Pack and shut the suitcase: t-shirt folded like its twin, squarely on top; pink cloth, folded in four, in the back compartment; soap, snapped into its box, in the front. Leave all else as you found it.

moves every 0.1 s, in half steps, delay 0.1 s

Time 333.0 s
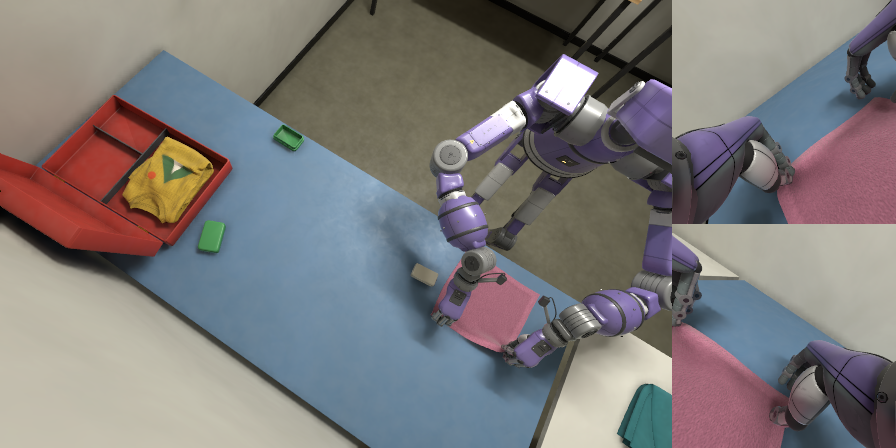C570 R604765274505600492453495412035t515522624i521572626m504572625r487572622e594711373 L646764247488599497568510572000t513460624i521456623m504447626r487453621e741726286

R499510498
R499514498
R498516501
R500518500
R500514500
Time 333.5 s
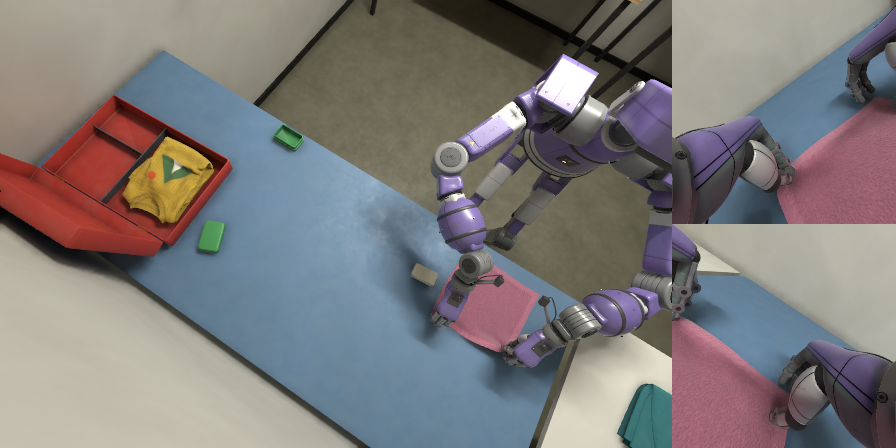C570 R604768274506600493453497412036t515521624i521572626m504572625r487573622e595712372 L646764247488599497568510572000t513460624i521456623m504447626r487453621e741726286

hold
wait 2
R503502501
R506504498
R509506499500498500500
R509506499
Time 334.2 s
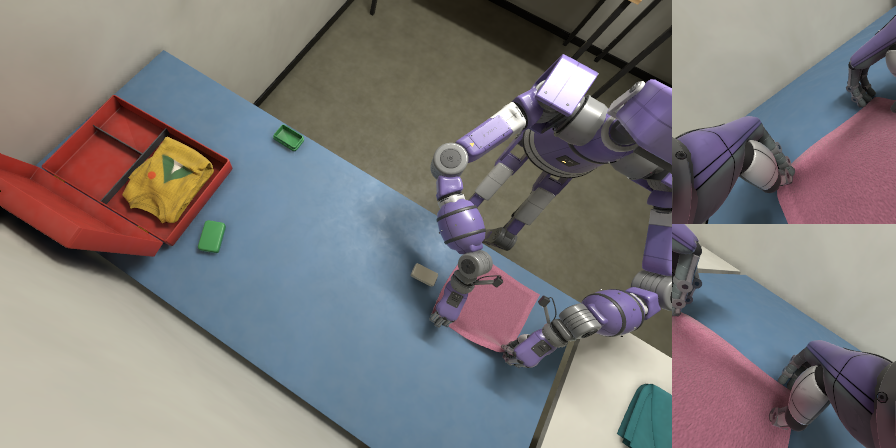C570 R604770273506600493453497412036t515521624i521572626m504572625r487573622e596713372 L646764247488599497568510572000t513460624i521456623m504447626r487453621e741726287

R509506499
R508504497
R506504498
hold
Rm501500500
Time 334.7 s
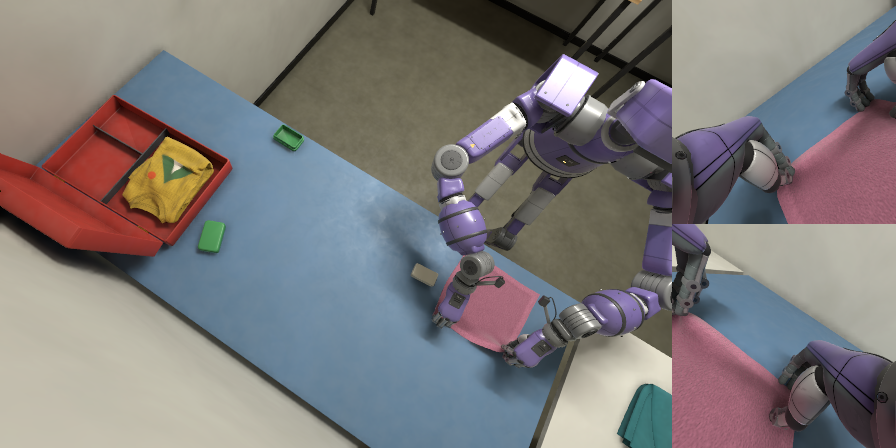C570 R606771273506600493453497412036t514521624i521572626m504572625r487573622e596714371 L646764247488599497568510572000t513460624i521456623m504447626r487453621e741726287

hold
Rt501500501
hold
R500506500
Rt502500500
hold
Rm499501501
Rt502499500
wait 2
R501506502t501505500i500494500m500495500r500494500
R502508503t500505500
R502508503i500494500m500494500r500494500
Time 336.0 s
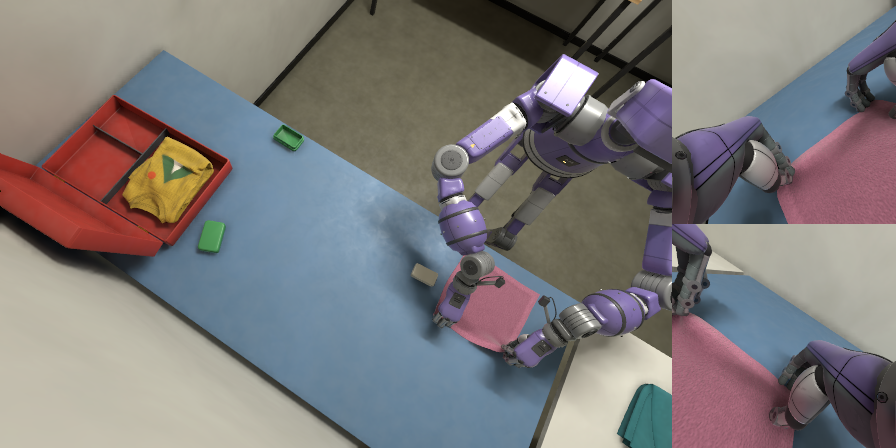C570 R606771273506600493454497412032t515523624i521569626m504570626r487570622e596714371 L646764247488599497568510572000t513460624i521456623m504447626r487453621e741726287

R503508505t500505500i500494500m500495500r500494500
R502508506i500494500m500495500r500494500
R502508506t500505500i500493500m500495500r500494500
R502508506t500505500i500493500m500495500r500494499
Rt500505500i500493500m500495500r500494500
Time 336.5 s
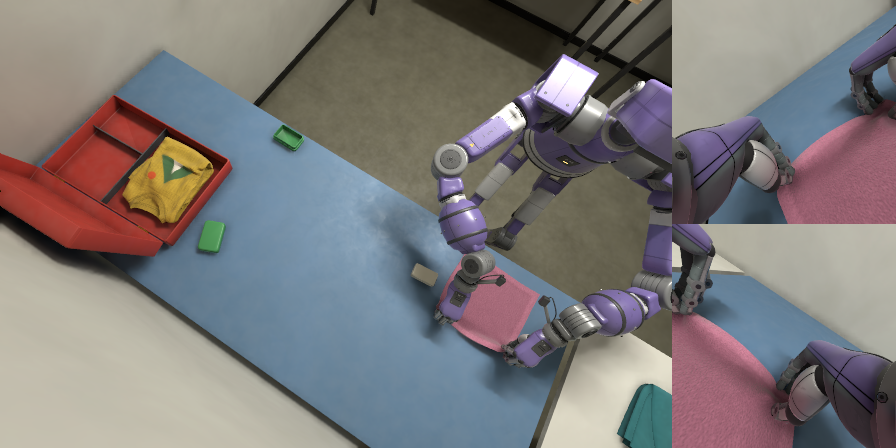C570 R607771274506600493454497411019t515528625i521560626m504563625r487561622e596714372 L646764247488599497568510572000t513460624i521456623m504447626r487453621e741726287

R502508506t500505500i500493499m500495500r500494500
R502508506t500506500i500492499m500495500r500495500
R502508506t500506500i500493499m500495500r500494500
R502508506t501507500i500494499m500495500r500494500
Rt501508499i500494498m500495500r500494500
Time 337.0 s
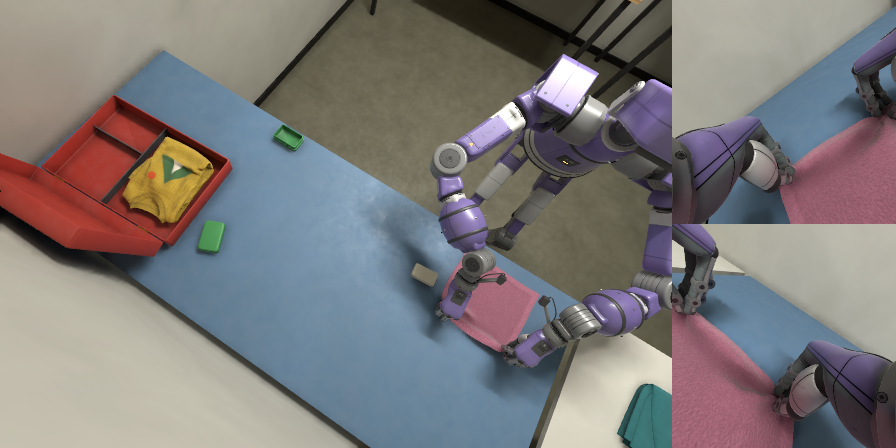C570 R608771275506600493454497412005t514534625i522552626m504555625r487552622e596714372 L646764247488599497568510572000t513460624i521456623m504447626r487453621e741726287

R501510504t501508499m500494499
R499510503t500504499m500494500
Rt501506498i499498499m501498499
Rt502517494i498492497m501495497
Rt503529489i497486494m501493496
Rt505536484i497481491m501490495
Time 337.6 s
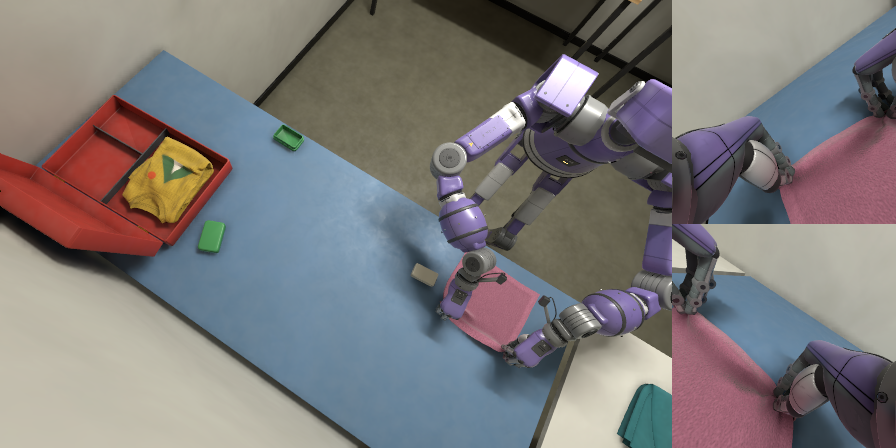C570 R608771275506600493454496412001t514536625i522550625m504552626r487547622e596714373 L646764247488599497568510572000t513460624i521456623m504447626r487453621e741726287

Ri499480491
hold
Rt504530485
Rt504531485m500488494
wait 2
R499504503
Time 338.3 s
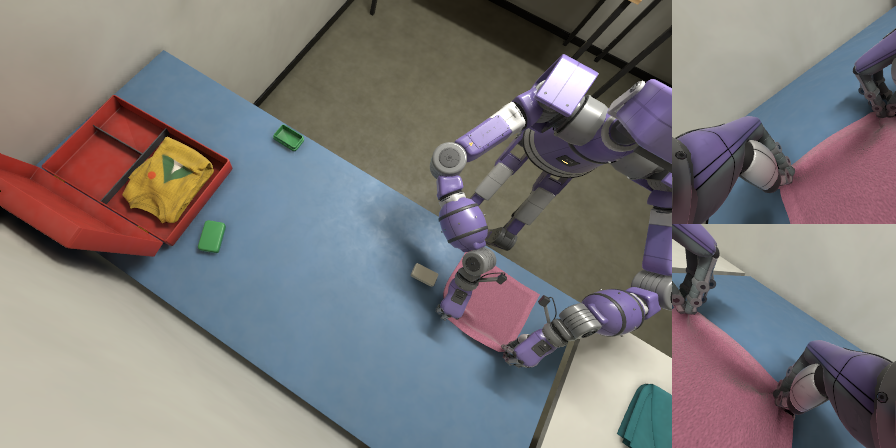C570 R608771275506600493454496412000t514541624i521547624m503553626r487547622e595714373 L646764247488599497568510572000t513460624i521456623m504447626r487453621e741726287

R498498504498502501500 L500498500
R498490504497502502500 L498496501
R499482506495502503500 L498492501
R500472507493502504500 L499490503
R503466508492502506500 L503486505498500501500
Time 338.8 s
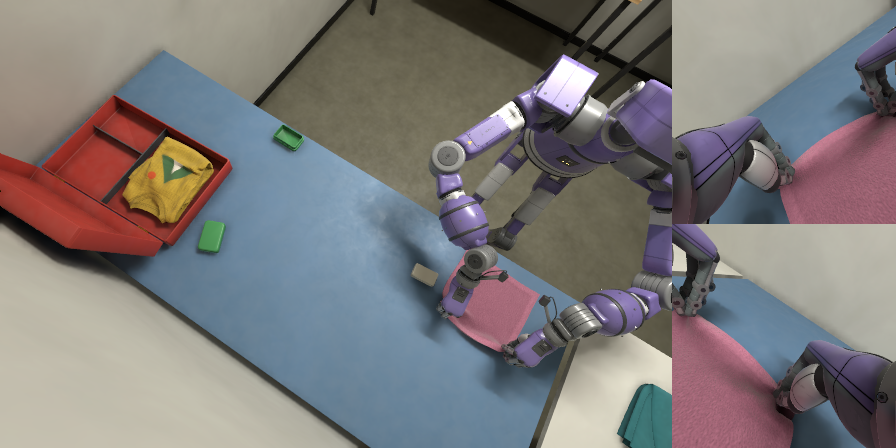C570 R608768276504599490453493412000t514542624i522547625m503553626r487547622e595714374 L646763247488599497568510572000t513460624i521456623m504447626r487453621e741725286

R505464511491502508500 L506482508496500505500
R509460513491500508500 L508476512494500506500
R512462518490500507500 L512470518492500506500
R516462523488502508500 L516466523488498508500
R518470527488502508500e488494522 L519470528487498509500
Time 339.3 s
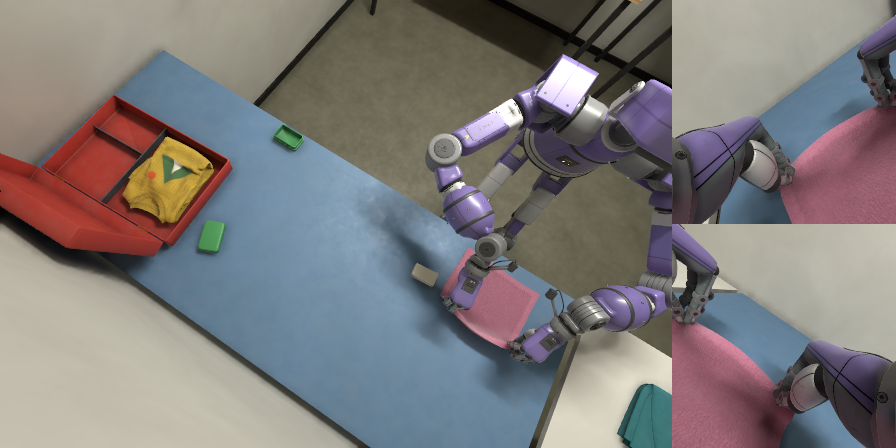C570 R610758279497598482452483414000t514542624i522547625m503553627r487547622e592712379 L648756250484598492568517572000t513460624i521456623m504447626r487453621e745725286

R519474528488502508500t505530485m502487494e490494521 L520474530487498509500
R519478528488500508500 L520476530488498511500
R520480530488500511500i497483491 L521480531488500511500
R521484531488502511500i497482491 L524482535487500509500
R524486535487502509500m499490494 L525484536487498509500
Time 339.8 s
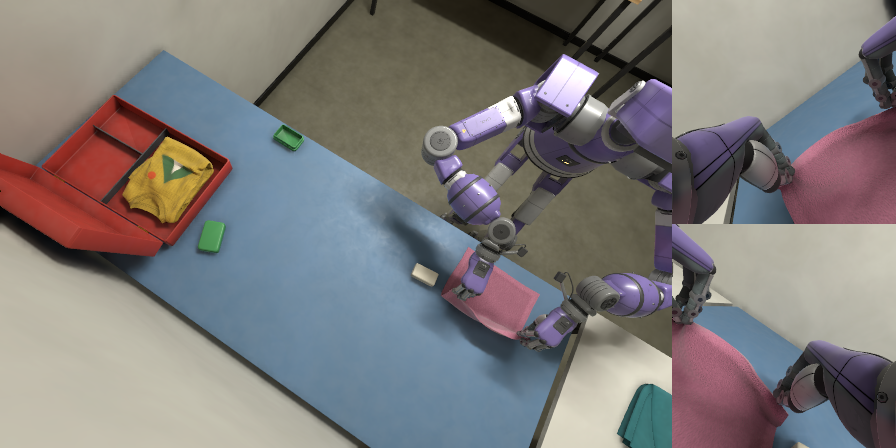C570 R614752286489595471454469417000t513544624i522548625m506550626r487547622e589712384 L653750258475595480565532570000t513460624i521456624m504446626r487453621e754726289

R524488535487502509500 L525488536487498509500m501512494
R524492535487502509500 L526492535488498508500
R525496534487502509500t503505499i499498499m500498499r500504500e498512516 L526496535488500508500e536504514
R524502535490500509500t503504499 L526500535488500508500e534506515
R522506533490500509500t504511496i499494497m500497497 L525506536488500508500e532510519
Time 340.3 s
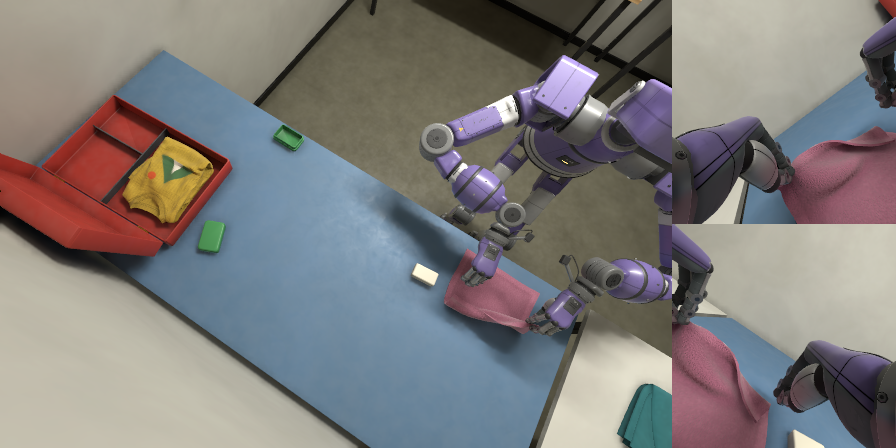C570 R620749295481590460455456422000t513543624i521550625m504550626r487549622e589716390 L659747266468590469561544566000t512460624i521456623m502447626r487453621e763729292

R524508532490502507500i499493497m500496498 L525508534488498508500e532512522
R524510532490502507500t503510497i499494498m500497498 L522510533491498508500
R523512530491500508500t502504498i500497499m500498499 L523512530491498508500
R520514525493500507500t502501499i500498499m500499499 L519514528492500506500
R515512519493502504500t501500499i500499499 L515512522493500504500
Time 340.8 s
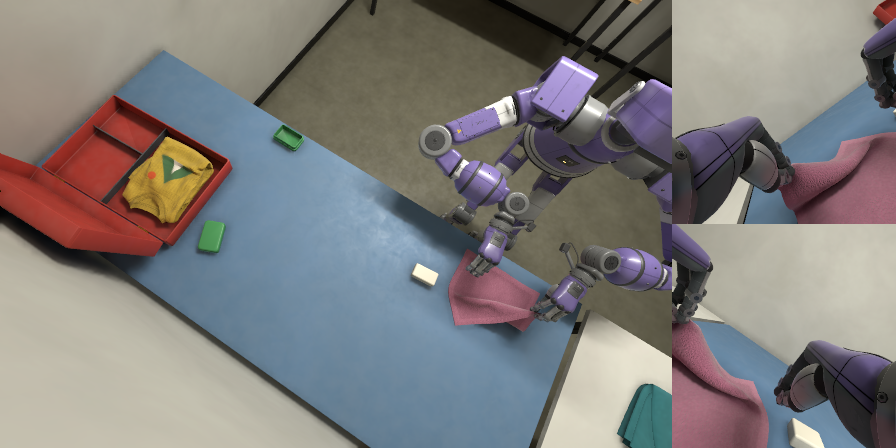C570 R626751303475584452458446427000t513543624i521551626m504551626r487551622e590721393 L665749275462584461556554562000t512460624i521456623m502446626r487453621e771732298

R512510514495502503500t502503499i500498499m501498499 L511510517495500503500
R508506512497500502500 L509508510
R504504507 L504504507498500501500
Rt501503499
hold
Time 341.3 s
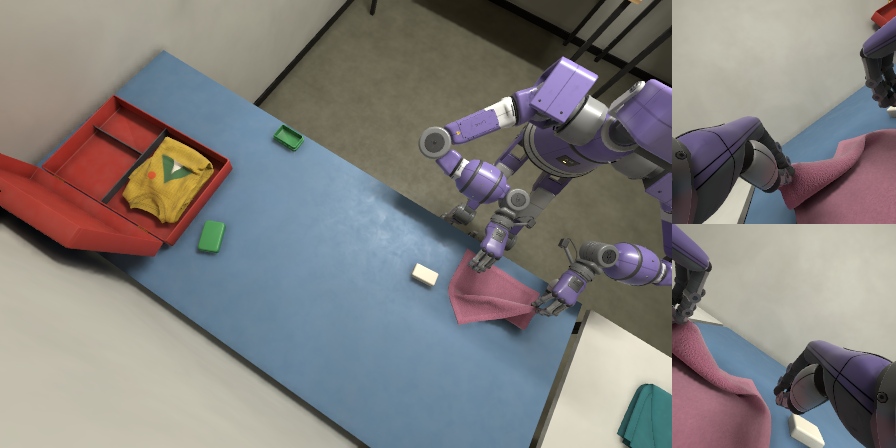C570 R628753306472582450459443429000t514542624i522551625m504551625r487551622e591724395 L667751278460582458555558560000t512460624i521456623m502446626r487453621e775733301

hold
L500500500
hold
L502502499
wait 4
R498496494502500499500t501500500i500501500m500502500r500503500 L496498493502500499500
R494492487503500498500t501485502i501515503m499515502r499513501 L491496487505500497500
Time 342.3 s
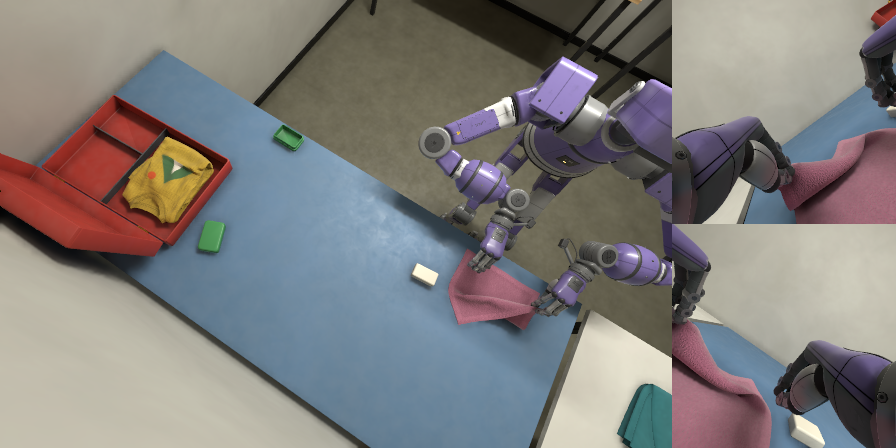C570 R628753306473582450459443429000t514542624i522551625m504551625r487551622e591724395 L667751278460582458555558560000t512460624i521456623m502446626r487453621e775733301

R487488477507500496500t501469501i503530502m499527502r499530501e493478486 L484494480508500494500
R481486472510498493500t500467500i500528500m500527500r500532500 L479492473510500493500
R475482464513498491500t500477499i498518498 L474494465512502489500
R472484459515498490500i498511498m500512498r501510498 L472496459514502488500
R474488457515498490500t501497500i499506499m500507499 L471496457517502489500e460480469
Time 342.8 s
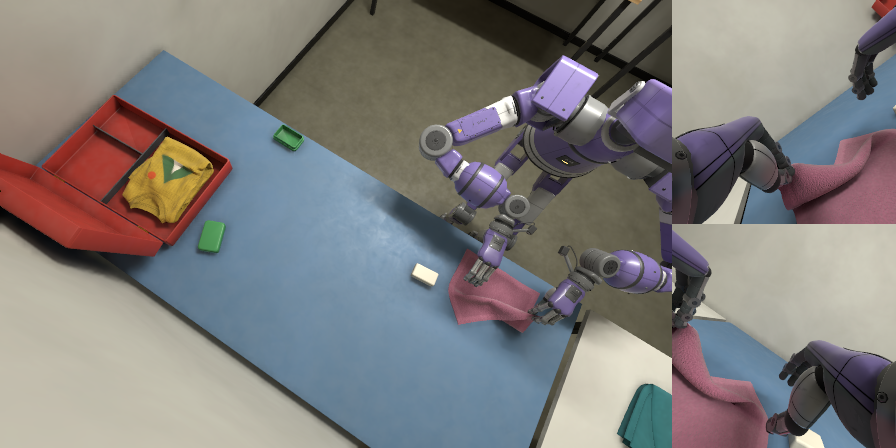C570 R624750299478587457457451424057t514509624i522582626m504580626r487585622e590719392 L662750271466587465559549564000t512460624i521456623m502446626r487453621e770732297

R472492459515498487500 L471496457517500489500e459478468
R473496460515498487500 L470498460515502487500
R473500460517498489500 L470504460515502487500
R473506460518498488500e502476474 L470510460517502489500
R473512460518498488500e504478473 L471516461515502490500
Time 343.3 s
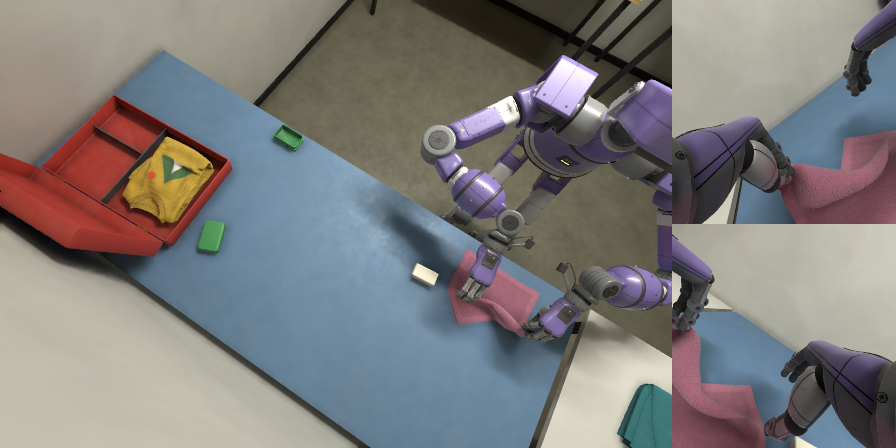C570 R617749289488595470454468417064t515507625i521586626m504586625r487587621e589713386 L655750261475595479564532569000t512460624i521456623m502447626r487453621e759727290

R474514462515498487500e505480472 L471520461513502491500
R478518467515498487500e508494476 L473522463513500491500
R477520470514500488500e509496474 L474524465513500491500
R482524473513500491500 L476526468512502492500
R484528477512498492500 L477530470510502493500
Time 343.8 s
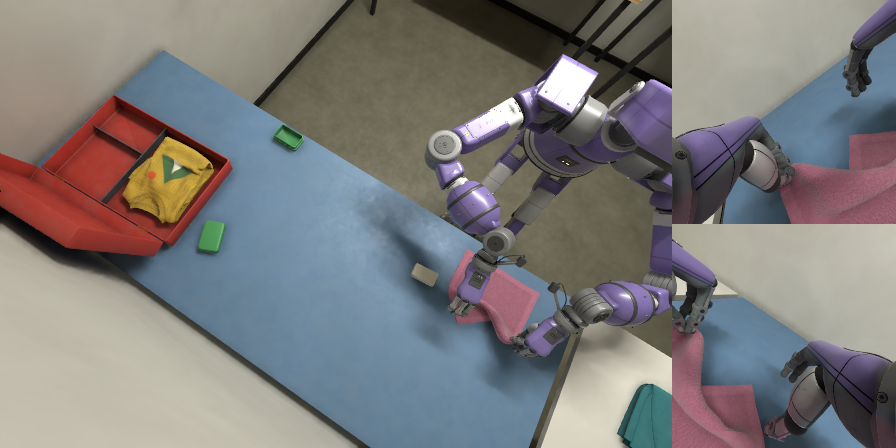C570 R611754281499599484452485413064t515507625i521586626m504586625r487587621e591710379 L648756252483598491567518572000t512460624i521456623m502447626r487453621e748725287

R487532477510498493500 L478534471510500493500
R488534482508500494500 L480532475508500494500
R491532487507500496500 L485530478507500493500
R494526492505500497500 L489524483504500495500
R496516493503500498500 L492516491503500498500
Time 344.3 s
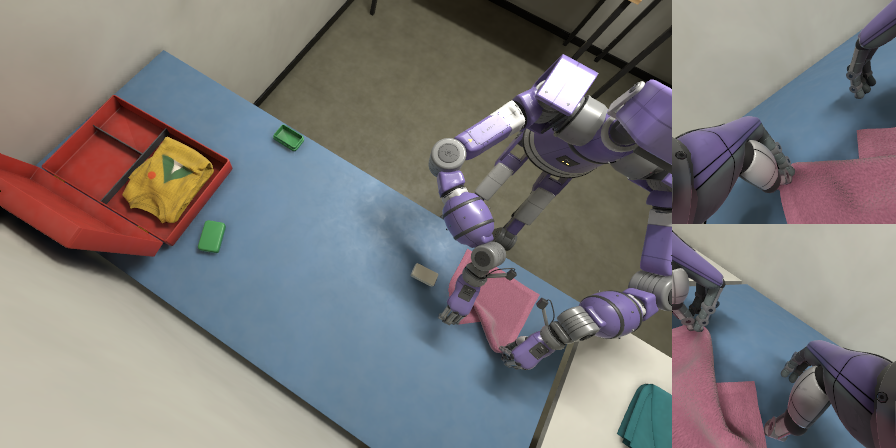C570 R609762276505600492453495412064t515507625i521586626m504586625r487587621e594711374 L644764246490599500569508572000t512460624i521456623m502447626r487453621e738725286

R498508497 L497508495
L499502498
hold
hold
R506502501502494499500
R511502502503488498500
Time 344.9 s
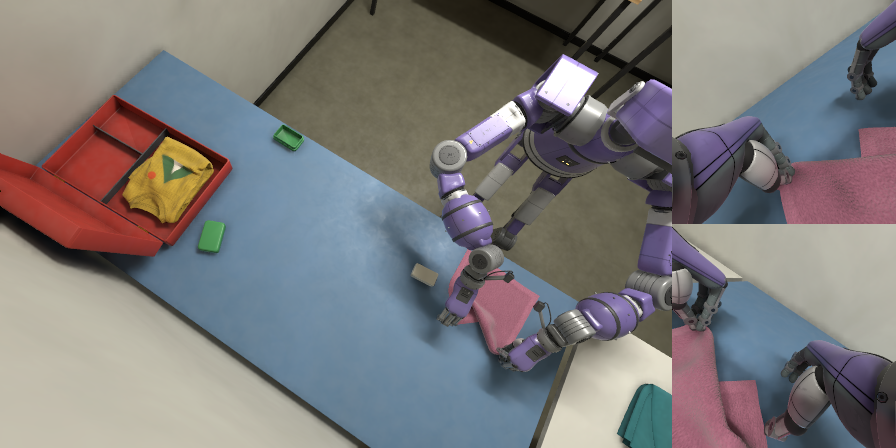C570 R609763276505600493453497412064t515507625i521586626m504586625r487587621e595712373 L643766245490599500569507572000t512460624i521456623m502447626r487453621e736725286

R518500502506482498500
R523498502508476497500
R527500501508470497500
R526500502509468496500e502486492
R526500502509468496500e502484489
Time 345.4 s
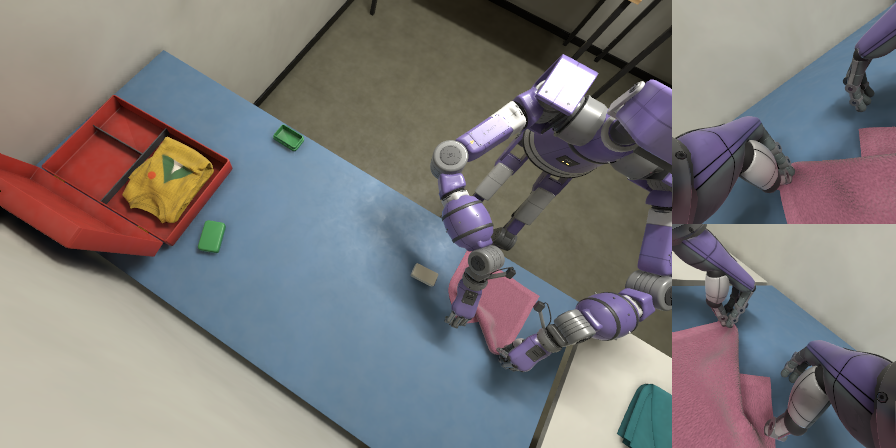C570 R614764276508600500472503404064t515507625i521586626m504586625r487587621e595711372 L643766245490599500569507572000t512460624i521456623m502447626r487453621e736725286

R521500503509470496500
R521502503511468498500
R517500500509468499500
R516502502506468498500
R512506504506468498500
